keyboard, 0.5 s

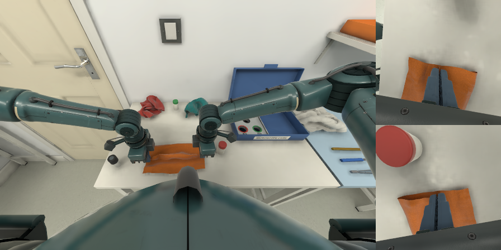R 59 466 258, -2 100 -1, 8 -1 -100, 2. L -162 467 240, 1 100 0, -6 0 100, 2. Base. Head 0 48. Camera 490, 0 74 67, 100 0 0

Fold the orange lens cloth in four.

R> f5 w1 x2 L> f5 w1 x2
